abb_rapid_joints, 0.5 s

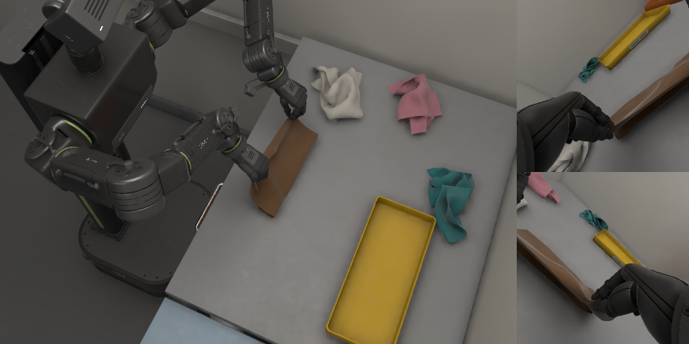R joints 121 13 -118 117 70 -68 110, 464 16 958, 1 0 -100, 100 -2 1, 0, tips 12 32 105, 21 40 105, 6 41 106, -8 36 47, -18 35 43. L joints 116 64 -118 131 59 -65 74, 473 217 954, 0 0 -100, -100 2 0, 0, tips 12 -32 106, 21 -41 105, 6 -44 106, -9 -36 47, -18 -35 43. Torso joints 665. Base. Camera 739 -562 2172, -20 42 -88, 91 41 -1
T_ROB_R: MoveAbsJ [120.6,13.2,-117.7,116.7,69.9,-68.3,109.9], vmax, fine, tool0;
T_ROB_R: g_MoveTo 0.0;
T_ROB_R: Set_thumb [12.3,31.9,105.2];
T_ROB_R: Set_index [21.1,39.8,104.8];
T_ROB_R: Set_middle [5.7,40.9,106.2];
T_ROB_R: Set_ring [-8.5,35.8,47.2];
T_ROB_R: Set_little [-18.1,34.8,42.8];
T_ROB_L: MoveAbsJ [115.7,64.0,-117.7,130.6,59.3,-65.1,73.6], vmax, fine, tool0;
T_ROB_L: g_MoveTo 0.0;
T_ROB_L: Set_thumb [11.9,-31.8,106.0];
T_ROB_L: Set_index [21.2,-41.1,105.2];
T_ROB_L: Set_middle [5.9,-43.6,106.1];
T_ROB_L: Set_ring [-8.8,-35.7,46.8];
T_ROB_L: Set_little [-18.4,-35.2,42.5];
Set_torso [664.5];
Set_base [0.0,0.0,0.0];

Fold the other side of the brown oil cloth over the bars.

T_ROB_R: MoveAbsJ [118.4,10.2,-120.2,123.2,64.4,-70.1,120.8], vmax, fine, tool0;
T_ROB_R: Set_thumb [16.6,64.5,88.4];
T_ROB_R: Set_index [14.6,26.1,98.3];
T_ROB_R: Set_middle [2.9,25.0,96.2];
T_ROB_R: Set_ring [-8.7,35.9,47.0];
T_ROB_R: Set_little [-17.8,34.8,42.7];
T_ROB_L: MoveAbsJ [111.8,67.7,-121.0,137.9,50.1,-65.9,79.4], vmax, fine, tool0;
T_ROB_L: Set_thumb [16.6,-67.0,88.1];
T_ROB_L: Set_index [14.3,-26.0,97.7];
T_ROB_L: Set_middle [3.3,-27.7,96.2];
T_ROB_L: Set_ring [-8.5,-35.5,47.0];
T_ROB_L: Set_little [-17.9,-34.8,42.8];
Set_base [-0.1,0.0,0.0];
